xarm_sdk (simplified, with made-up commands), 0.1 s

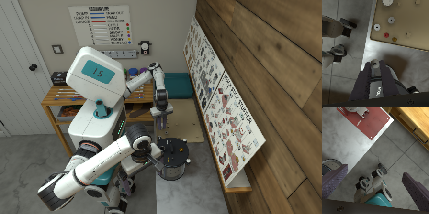R 359 -338 1294, 0 0 -100, -72 -70 0, 128. L 355 147 1080, 0 1 -100, 86 52 0, 20. Base. Camera 481 -702 1997, -11 75 -66, 99 15 -1
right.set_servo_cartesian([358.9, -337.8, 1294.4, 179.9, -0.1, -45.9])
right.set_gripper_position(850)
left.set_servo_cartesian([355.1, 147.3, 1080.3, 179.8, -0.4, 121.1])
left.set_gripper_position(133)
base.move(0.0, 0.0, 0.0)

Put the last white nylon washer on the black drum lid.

right.set_servo_cartesian([359.1, -337.7, 1294.5, 180.0, -0.1, -45.9])
left.set_servo_cartesian([350.8, 108.1, 1086.3, 180.0, -0.1, 121.1])
left.set_gripper_position(3)
base.move(0.1, 0.0, 0.0)
